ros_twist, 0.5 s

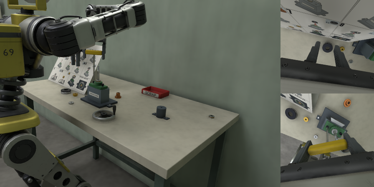R 361 46 231, 0 0 -100, 65 -76 0, 83. L 390 260 158, 0 0 -100, 0 -100 0, 38. Base. Camera -297 -838 388, 72 62 -30, 66 -74 6

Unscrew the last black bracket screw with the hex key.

right_twist: {linear: {x: 0.000, y: 0.000, z: 0.002}, angular: {x: -0.01, y: 0.00, z: -1.92}}
right_gripper: {position: 0.073}
left_twist: {linear: {x: 0.000, y: 0.000, z: 0.000}, angular: {x: 0.00, y: 0.00, z: 0.00}}
left_gripper: {position: 0.038}
cmd_vel: {linear: {x: 0.000, y: 0.000}, angular: {z: 0.000}}
